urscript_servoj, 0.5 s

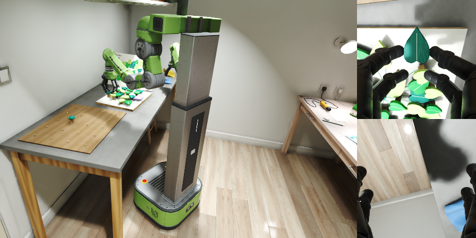R joints 35 -19 82 53 112 157 63, 410 -430 135, 0 1 -100, 97 24 0, 126, tips 18 -74 147, 18 74 147, -18 74 147, -18 -74 147. L joints -4 -18 77 56 115 153 -38, 483 172 115, 0 0 -100, 92 39 0, 31, tips 18 24 147, 18 -24 147, -18 -19 145, -18 19 145. Torso joints 702. Base. Camera -820 1069 714, 53 -72 -45, -77 -63 10
servoj([0.6183, -0.3261, 1.4282, 0.9247, 1.9588, 2.7442, 1.0994]) # right
rq_move(0) # right
set_thumb([0.018, -0.074, 0.147]) # right
set_index([0.018, 0.074, 0.147]) # right
set_middle([-0.018, 0.074, 0.147]) # right
set_ring([-0.018, -0.074, 0.147]) # right
servoj([-0.0643, -0.3169, 1.3372, 0.9844, 2.0122, 2.6720, -0.6569]) # left
rq_move(191) # left
set_thumb([0.018, 0.024, 0.147]) # left
set_index([0.018, -0.024, 0.147]) # left
set_middle([-0.018, -0.019, 0.145]) # left
set_ring([-0.018, 0.019, 0.145]) # left
set_torso([0.702])
set_base([0.000, 0.000, 0.0000])

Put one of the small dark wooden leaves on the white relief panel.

servoj([-0.1930, -0.3437, 1.3889, 0.9411, 2.0508, 2.6369, -0.8683]) # left
rq_move(222) # left
set_thumb([0.018, 0.020, 0.146]) # left
set_index([0.018, -0.017, 0.146]) # left
set_base([0.000, 0.000, 0.0001])
